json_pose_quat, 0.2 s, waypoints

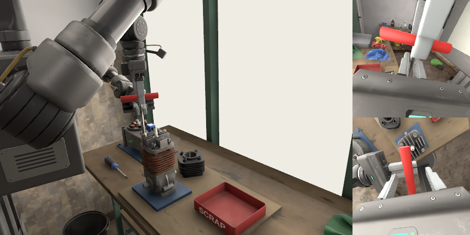R 346 45 366, 0 0 -100, -17 -99 0, 67. L 347 40 322, -22 -97 0, -97 22 0, 10. Base. Camera 98 -724 565, 41 85 -32, 89 -46 -6
{"right": {"position": [0.346, 0.045, 0.366], "rotation": [0.001, -0.997, 0.083, -0.001], "gripper": 0.067}, "left": {"position": [0.347, 0.040, 0.322], "rotation": [0.552, 0.441, -0.554, 0.441], "gripper": 0.010}, "base": [0.000, 0.000, 0.000]}

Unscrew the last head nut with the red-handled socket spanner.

{"right": {"position": [0.331, 0.034, 0.366], "rotation": [0.000, -0.996, 0.084, -0.001], "gripper": 0.100}, "left": {"rotation": [0.551, 0.441, -0.554, 0.441], "gripper": 0.007}}
